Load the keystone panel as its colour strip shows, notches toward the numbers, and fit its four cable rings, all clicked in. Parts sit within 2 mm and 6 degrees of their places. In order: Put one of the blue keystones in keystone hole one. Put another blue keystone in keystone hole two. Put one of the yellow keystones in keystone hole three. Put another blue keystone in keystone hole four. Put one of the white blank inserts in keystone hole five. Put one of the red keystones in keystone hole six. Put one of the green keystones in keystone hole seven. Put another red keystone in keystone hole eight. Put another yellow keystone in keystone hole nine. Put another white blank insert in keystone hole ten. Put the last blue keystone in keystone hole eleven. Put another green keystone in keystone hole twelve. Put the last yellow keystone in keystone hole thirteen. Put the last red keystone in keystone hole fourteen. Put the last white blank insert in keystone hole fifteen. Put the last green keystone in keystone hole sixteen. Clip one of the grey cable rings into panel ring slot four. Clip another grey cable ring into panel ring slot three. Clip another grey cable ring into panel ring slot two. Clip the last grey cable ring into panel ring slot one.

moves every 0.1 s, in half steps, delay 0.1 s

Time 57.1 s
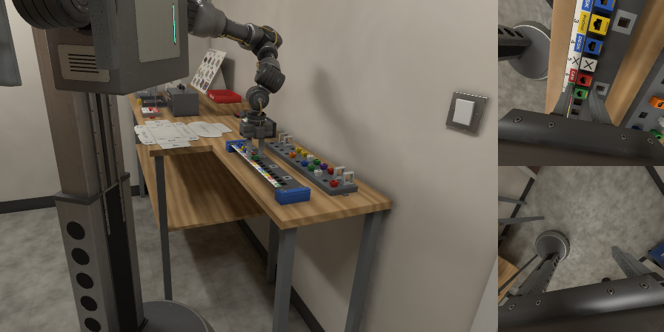C522 R459510326500600500476500403110e400427344 L508608546500600500593500537032e516511600

L511470496500506500500e510476494
L521480493502516501500e518476486
L546490485504532502500e526484470
L567498477505546503500
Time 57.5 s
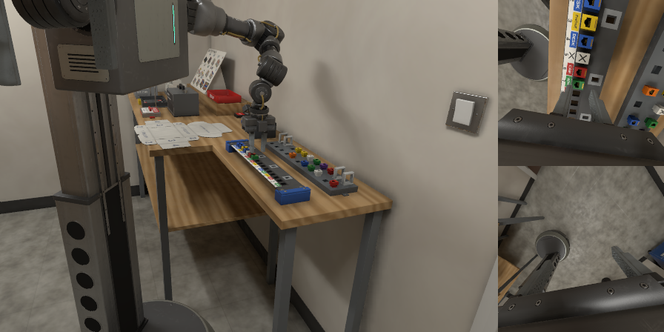C522 R459510326500600500476500403110e400427344 L513603544500600501597500525032e519506598

L588500470508558502500
L603500468510568498500
L609500465510574498500
L607500464511574496500e541484426
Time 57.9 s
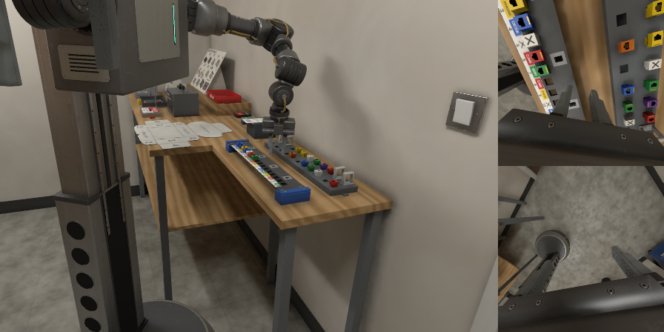C522 R459510326500600500476500403110e400427344 L533603538501600507598500479032e527505585

L607498464509574495500e535480433
L608498466510574494500
L608502466508574493500
L606504465506574492500
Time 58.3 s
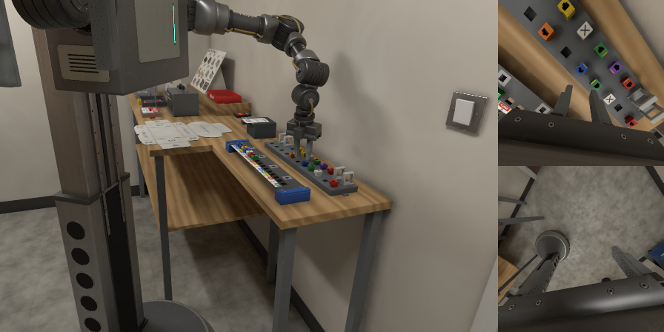C522 R459510326500600500476500403110e400427344 L556603531509599511574500433032e534502572

L596510469504566491500
L579514475504556493500
L555516483503540495500
L534514490500524496500
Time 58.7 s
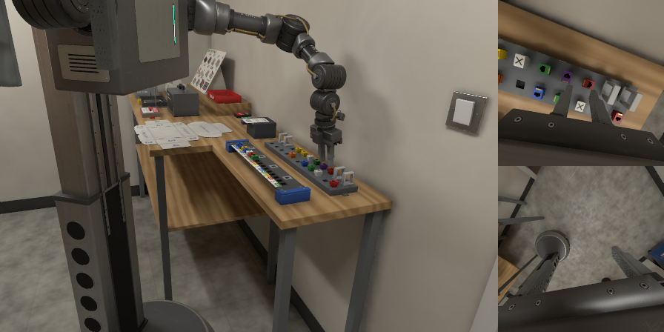C522 R459510326500600500476500403110e400427344 L573606525517598508542500409032e536502563

L515508496500512496500
hold
hold
hold
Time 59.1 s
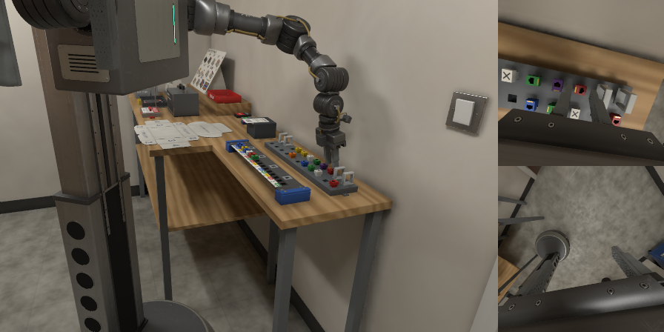C522 R459510326500600500476500403110e400427344 L575607525520598507537500407032e536503562

L499514502e501504494
L497526501
L497526501
L500518500
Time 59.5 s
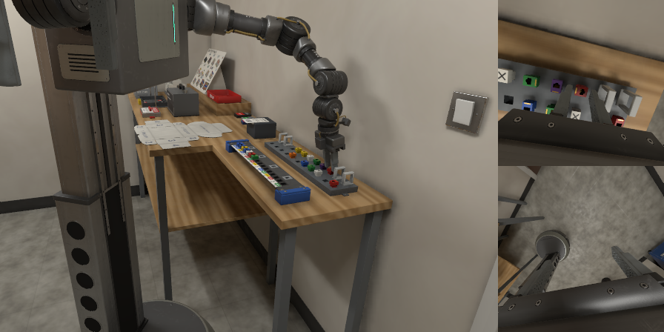C522 R459510326500600500476500403110e400427344 L574610525519598507537500407032e536504561

hold
hold
hold
L499500502500500500480
hold
